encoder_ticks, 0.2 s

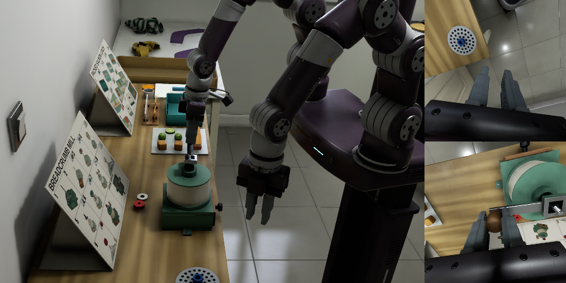R joints -1 16 29 108 -2 22 19, 412 -184 209, 8 -1 -100, 26 96 1, 24. L joints 10 8 33 103 0 37 36, 395 248 251, -1 0 -100, -71 70 0, 23. Torso joints 835. Base. Camera 788 969 869, -31 -82 -48, -94 32 7
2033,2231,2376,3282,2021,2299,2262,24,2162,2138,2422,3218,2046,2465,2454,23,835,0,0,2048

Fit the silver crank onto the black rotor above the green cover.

2033,2239,2376,3276,2030,2296,2254,14,2162,2140,2421,3217,2046,2466,2454,23,835,0,0,2048
